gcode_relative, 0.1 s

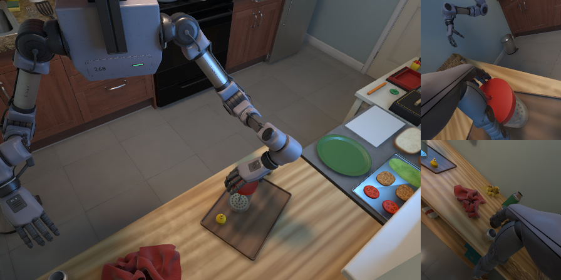R 440 -300 199, 0 0 -100, 86 50 0, 96, tips 15 -12 123, 26 105 124, 5 106 125, -16 106 122, -40 102 103. L 438 357 157, 0 -1 -100, 16 99 -1, 96, tips 16 17 120, 26 -109 122, 5 -112 123, -17 -111 119, -41 -106 100. Base. Camera 927 12 998, -63 25 -74, 30 95 7

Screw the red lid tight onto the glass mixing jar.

T2 G91 G1 X0.6 Y0.1 Z1.1 A0.0 B0.0 C7.3 S95.6
T2 M100 (index) 0.2 0.5 1.4
